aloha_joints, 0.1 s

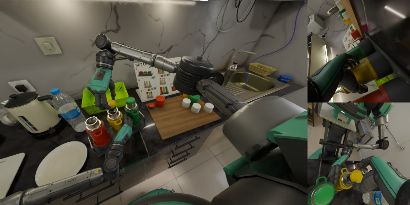R joints 90 12 -78 58 120 -102 -92, 467 11 253, 1 0 -100, -82 57 0, 38, tips 15 20 124, 24 72 125, 7 73 125, -10 43 56, -22 42 51. L joints 53 35 -100 115 -41 -67 17, 459 8 101, 94 29 -17, -30 96 0, 75, tips 15 -1 125, 21 -92 125, 4 -92 126, -12 -93 122, -27 -93 108. Torso joints 346. Base. Head -23 40. Camera 95 -33 550, 68 -30 -67, -39 -92 1
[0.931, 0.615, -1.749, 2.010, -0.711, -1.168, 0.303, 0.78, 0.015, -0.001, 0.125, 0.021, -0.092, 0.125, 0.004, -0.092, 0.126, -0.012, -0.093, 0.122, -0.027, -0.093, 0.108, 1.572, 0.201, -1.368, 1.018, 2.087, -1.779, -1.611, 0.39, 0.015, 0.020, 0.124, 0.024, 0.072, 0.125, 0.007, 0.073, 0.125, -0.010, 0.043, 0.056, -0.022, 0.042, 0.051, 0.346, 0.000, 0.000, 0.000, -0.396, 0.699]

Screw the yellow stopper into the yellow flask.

[0.931, 0.614, -1.749, 2.010, -0.711, -1.169, 0.303, 0.78, 0.015, -0.001, 0.125, 0.021, -0.092, 0.125, 0.004, -0.091, 0.126, -0.012, -0.093, 0.122, -0.027, -0.094, 0.108, 1.571, 0.203, -1.367, 1.021, 2.087, -1.778, -1.610, 0.24, 0.017, 0.038, 0.120, 0.023, 0.064, 0.124, 0.006, 0.064, 0.122, -0.010, 0.042, 0.056, -0.021, 0.041, 0.052, 0.346, 0.000, 0.000, 0.000, -0.397, 0.699]
